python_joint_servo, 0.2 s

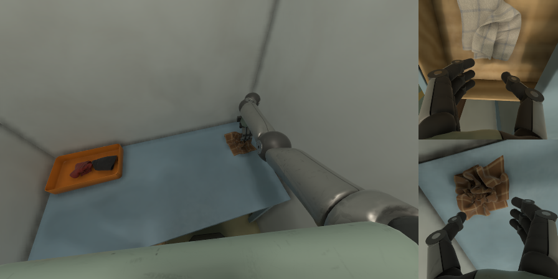R joints 53 -2 6 28 33 -81 142, 700 -271 939, -2 1 -100, -100 -5 2, 83, tips 0 -51 145, 23 50 147, 0 49 147, -23 50 146. L joints 12 65 -103 117 0 -51 -75, 74 280 793, 0 0 -100, 99 17 -1, 49, tips 0 34 145, 23 -33 146, 0 -33 146, -23 -33 146. Torso joints 930. Base. Head -6 53. Camera 129 -6 1649, 60 -6 -80, -10 -100 0
right.servo_j([0.934, -0.031, 0.108, 0.481, 0.584, -1.406, 2.474])
right.gripper.move(0.083)
right.move_thumb(0.000, -0.051, 0.145)
right.move_index(0.023, 0.050, 0.147)
right.move_middle(0.000, 0.049, 0.147)
right.move_ring(-0.023, 0.050, 0.146)
left.servo_j([0.205, 1.141, -1.801, 2.046, 0.005, -0.893, -1.313])
left.gripper.move(0.049)
left.move_thumb(0.000, 0.034, 0.145)
left.move_index(0.023, -0.033, 0.146)
left.move_middle(0.000, -0.033, 0.146)
left.move_ring(-0.023, -0.033, 0.146)
torso.move(0.930)
base.move(0.000, 0.000, 0.000)
head.move(-0.099, 0.919)

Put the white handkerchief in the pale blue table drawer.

right.move_index(0.023, 0.049, 0.147)
right.move_middle(0.000, 0.050, 0.147)
right.move_ring(-0.023, 0.049, 0.146)
left.servo_j([0.204, 1.137, -1.798, 2.045, 0.000, -0.897, -1.302])
left.gripper.move(0.050)
